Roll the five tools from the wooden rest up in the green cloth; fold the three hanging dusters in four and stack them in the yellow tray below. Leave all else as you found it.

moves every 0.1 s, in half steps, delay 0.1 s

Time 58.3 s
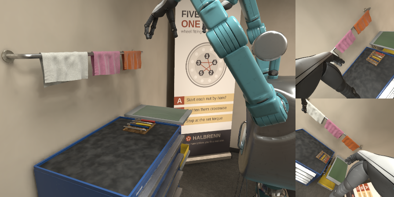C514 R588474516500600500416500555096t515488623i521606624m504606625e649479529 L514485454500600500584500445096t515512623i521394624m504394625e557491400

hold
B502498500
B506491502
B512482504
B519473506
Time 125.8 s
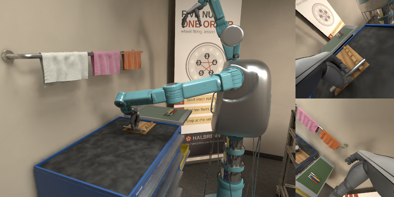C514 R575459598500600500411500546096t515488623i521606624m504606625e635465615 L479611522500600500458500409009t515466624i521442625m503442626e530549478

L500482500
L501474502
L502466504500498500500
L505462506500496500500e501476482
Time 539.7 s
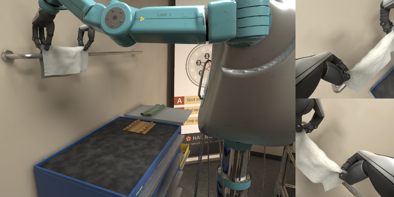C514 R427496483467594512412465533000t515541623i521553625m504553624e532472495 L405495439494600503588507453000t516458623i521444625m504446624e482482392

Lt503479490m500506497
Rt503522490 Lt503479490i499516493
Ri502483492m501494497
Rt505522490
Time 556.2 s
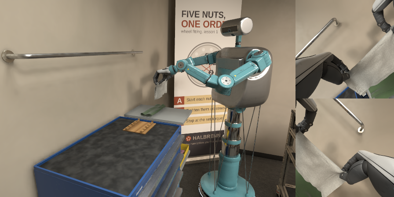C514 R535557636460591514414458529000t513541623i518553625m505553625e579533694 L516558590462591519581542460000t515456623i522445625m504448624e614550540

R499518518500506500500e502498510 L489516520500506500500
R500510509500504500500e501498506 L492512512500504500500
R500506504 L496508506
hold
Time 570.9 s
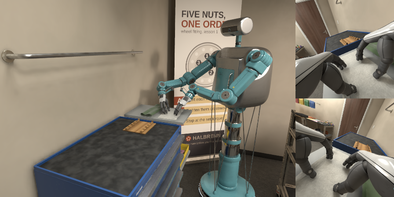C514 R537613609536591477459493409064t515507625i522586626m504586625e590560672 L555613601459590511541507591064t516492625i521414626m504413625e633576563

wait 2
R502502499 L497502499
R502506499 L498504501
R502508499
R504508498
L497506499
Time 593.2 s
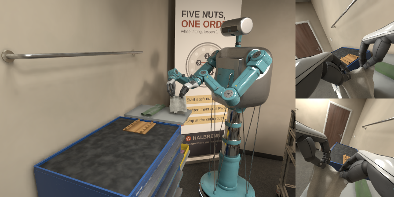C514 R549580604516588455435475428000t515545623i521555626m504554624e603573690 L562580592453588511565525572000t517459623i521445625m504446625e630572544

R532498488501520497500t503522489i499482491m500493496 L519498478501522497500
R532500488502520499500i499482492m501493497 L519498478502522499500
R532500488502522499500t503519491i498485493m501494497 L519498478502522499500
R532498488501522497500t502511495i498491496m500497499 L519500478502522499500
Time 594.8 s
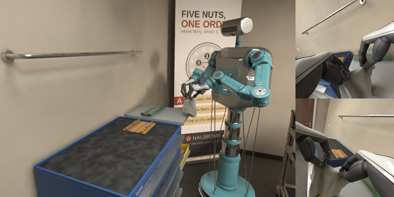C514 R572580595492589454405479475000t515545623i522554625m504553625e619584681 L576580578470589535594521525000t517459623i521445625m504446625e652561506

Ri498492497 L501500497
hold
hold
hold
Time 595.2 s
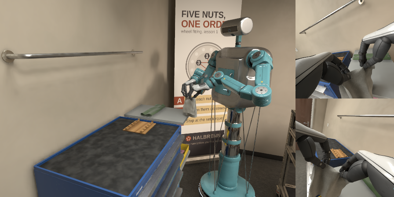C514 R572580595492589454405479476000t515545623i521554626m504553625e618584681 L577580577472589536595521524000t517459623i521445625m504446625e652560505

hold
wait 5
B500501498
B498506491
B495515479
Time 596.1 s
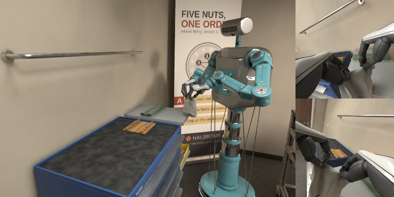C514 R572580595492589454405479477000t515545623i521554626m504553625e619584681 L576580578472589537595521523000t517459623i521445625m504446625e651560505

B492524465
Lt500490496 B489532454
B487539444
Lt500491497 B486544436
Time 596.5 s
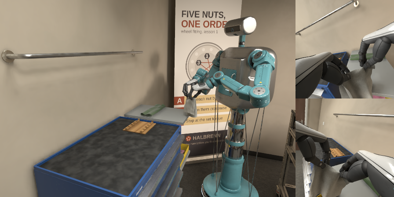C514 R576580596486589456403479488000t515544623i521554626m504553625e634584675 L578580579476589539597521512000t516459623i521445625m504446625e643560496

Lt500490496 B485548430
Lt500487495i499511496m501505498 B485551426
Lt500491497i499508497m500504499 B485552425
B485552426
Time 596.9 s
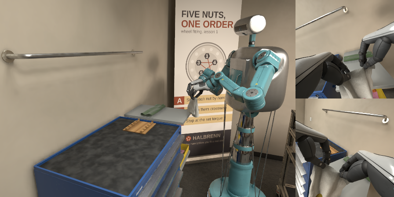C514 R583580598477589460403479509000t515544623i521554626m504553625e658584662 L582580580485589544597521491000t516459623i521445625m504446625e627560485

Lm500504498 B485549429
Lt500490497 B486545434
B488540441
R499500503 B490534450
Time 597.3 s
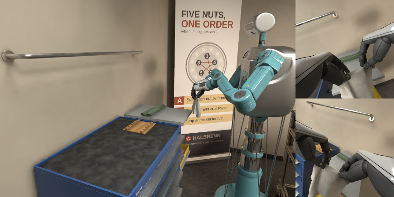C514 R590580597469589465407479529000t515544623i521554626m504553625e676584645 L585580580495589546593521471000t516459623i521445625m504446625e610560479

Li500509497 B491527461
B493518473
B497509486
Lm500505498
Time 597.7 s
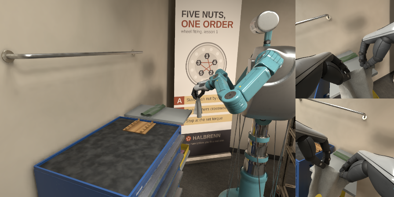C514 R594580596466589469410479539000t515544623i521554626m504553625e683584637 L587580580500589546590521461000t516459624i522445626m504446625e602560477

hold
hold
L501498497501500502500
Lt500490496
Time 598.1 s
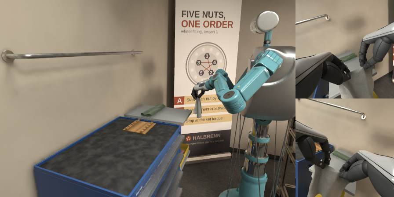C514 R594580597466589469410479539000t515544623i521554626m504553625e682584637 L586580581500589546590521461000t516459624i522445626m504446626e602560477

hold
hold
hold
hold
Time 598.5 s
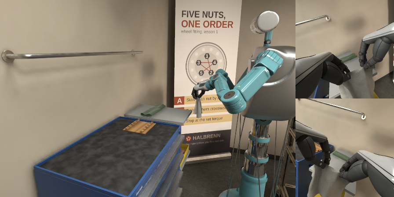C514 R594580597466589469410479539000t515544623i521554626m504553625e682584637 L587580581499589546590521461000t516459624i522445626m504446625e602560477

hold
hold
hold
hold
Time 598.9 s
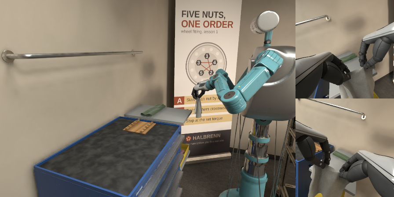C514 R594580597466589469410479539000t515544623i521554626m504553625e682584637 L587580580499589546590521461000t516459624i522445626m504446625e602560477

hold
hold
hold
hold
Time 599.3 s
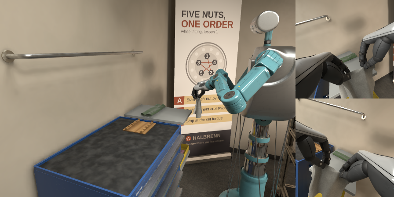C514 R594580597466589469410479539000t515544623i521554626m504553625e682584637 L587580580499589546590521461000t516459624i522445626m504446625e602560477

hold
hold
hold
hold
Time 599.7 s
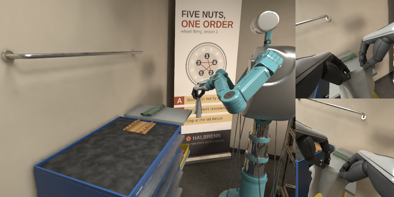C514 R594580597466589469410479539000t515544623i521554626m504553625e682584637 L587580580499589546590521461000t516459624i522445626m504446625e602560477

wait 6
R500506500 L500504500
R500516500e500516500 L500516500e498516501
R500528500e496532502 L500530500e496530502
R500540500e496544500 L500540500e496542502
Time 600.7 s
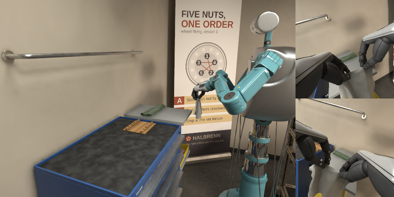C514 R594583597466589469410479539000t515544623i521554626m504553625e683587637 L587583580499589546590521461000t516459624i522445626m504446625e602563477

R498548501e500546500 L498548501e500548500
R500556500e504548500 L500554500e502550499
R500550500e503546501 L500550500e499546498
R500544500e498544501 L500544500e497544499
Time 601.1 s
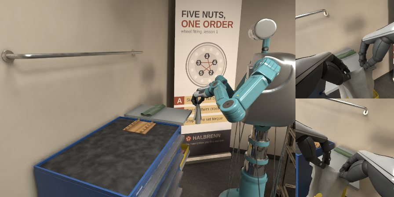C514 R594594597466589469410479539000t515544623i521554626m504553625e683597637 L587594581499589546590521461000t516459624i522445626m504446625e602574477

R500542500e496544502 L500542500e496544502
R500542500e496546502 L500542500e496546502
R501542502e496546500 L500542500e496546502
R500542500e496546500 L500542500e494546501
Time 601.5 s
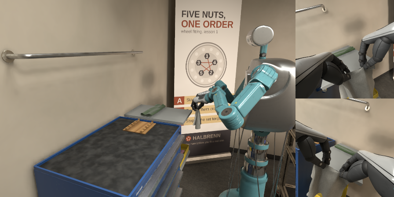C514 R594603597466589469410479539000t515544623i521554626m504553625e682607637 L586603581499589546590521461000t516459624i522445626m504446625e601583477

R500546500499500498500e497546499 L499544498499500498500e496546500
R500544500e497546499 L499544498e496544502
R500540500e496544500 L500540500e495544502
R500538500e495544502 L500538500e493544503
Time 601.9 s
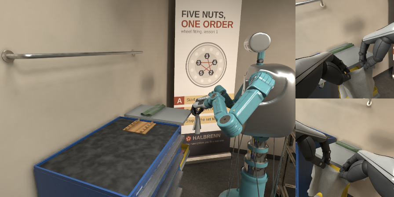C514 R594613597466589469410480539000t515544623i521554626m504553625e682616637 L586612580500589546590520461000t516459624i522445626m504446625e600593477

R500540500e496546502 L500540500e494544501
R501540502e496546502 L500542500e494546501
R500534500e492546501 L500534500e493544503
R500522500501500502500e487540499 L500522500501500502500e489538505
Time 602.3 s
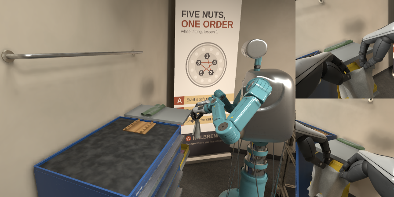C514 R594621597466589469410480539000t515544623i521554626m504553625e680626638 L586620580500589546590521461000t516459624i522445626m504446625e599602478

R500510500
hold
hold
hold
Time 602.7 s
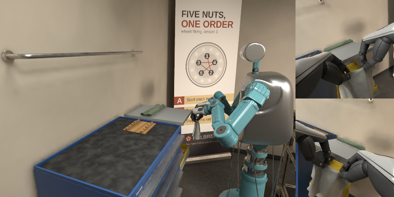C514 R594621597465589469410479539000t515544623i521554626m504553625e679629637 L587621580499588547589522461000t516459624i522445626m504446625e598605478

hold
hold
hold
hold
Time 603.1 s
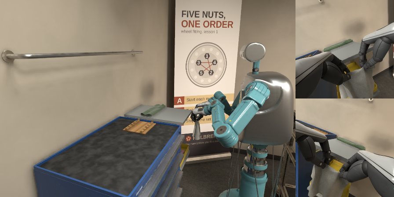C514 R594622597466589469410479539000t515544623i521554626m504553625e680629638 L587622580499589546589521461000t516459624i522445626m504446625e598605478

hold
hold
hold
hold
R500504500e500498509 L500504500
